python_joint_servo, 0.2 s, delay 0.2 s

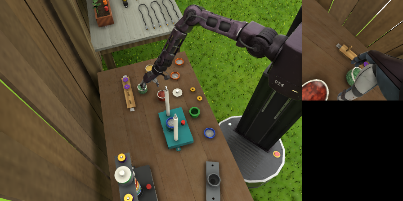R joints 10 95 -64 86 24 -13 98, 319 -587 84, 0 1 -100, 80 -60 -1, 72, tips 12 -3 104, 20 82 105, 5 82 105, -9 34 56, -18 33 50. Torso joints 696. Base. Camera 802 9 1099, -34 -43 -83, -67 73 -10
arm.servo_j([0.168, 1.650, -1.110, 1.494, 0.413, -0.232, 1.708])
arm.gripper.move(0.072)
arm.move_thumb(0.012, -0.003, 0.104)
arm.move_index(0.020, 0.082, 0.105)
arm.move_middle(0.005, 0.082, 0.105)
arm.move_ring(-0.009, 0.034, 0.056)
arm.move_little(-0.018, 0.033, 0.050)
torso.move(0.696)
base.move(0.000, 0.000, 0.000)

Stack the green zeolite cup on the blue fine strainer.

arm.servo_j([0.128, 1.512, -0.955, 1.145, 1.408, -0.191, 0.637])
arm.gripper.move(0.073)
arm.move_thumb(0.012, -0.004, 0.104)
